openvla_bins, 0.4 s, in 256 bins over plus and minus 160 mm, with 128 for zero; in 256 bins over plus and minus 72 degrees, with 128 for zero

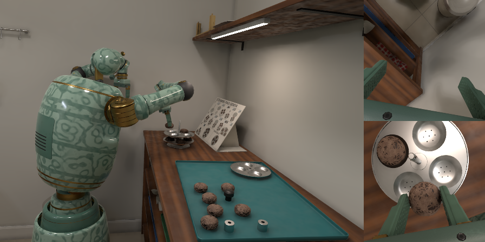R -70 14 1555, 20 96 19, 1 19 -98, 46. L -376 -141 1665, -6 98 19, -72 -18 67, 110. Base. Camera 450, 6 -98 -19

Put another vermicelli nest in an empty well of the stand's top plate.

138 142 152 128 128 128 100 128 128 128 128 128 128 255 128 128 128
